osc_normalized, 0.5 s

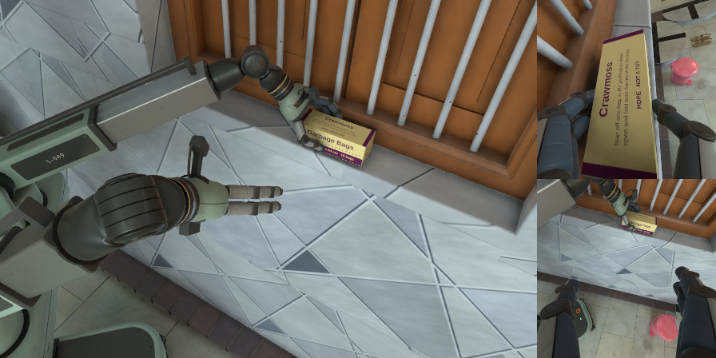R 555 -224 1437, 49 58 -65, 84 -51 17, 126, tips 0 -76 145, 12 74 147, -12 74 147. L 834 70 1270, 66 -30 -69, -65 -68 -33, 64, tips 0 42 145, 12 -42 146, -12 -36 146. Camera 504 -685 1947, 17 67 -72, 97 -23 1

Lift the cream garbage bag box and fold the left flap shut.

[0.000, 0.000, 0.000, 0.000, 0.000, 0.000, -1.00, 0.000, 0.000, 0.000, 0.000, 0.000, 0.000, 0.000, 0.000, 0.000, 0.006, 0.001, -0.014, 0.006, 0.008, -0.011, 0.22, 0.000, 0.012, 0.000, 0.000, -0.010, 0.000, 0.000, -0.014, -0.003]
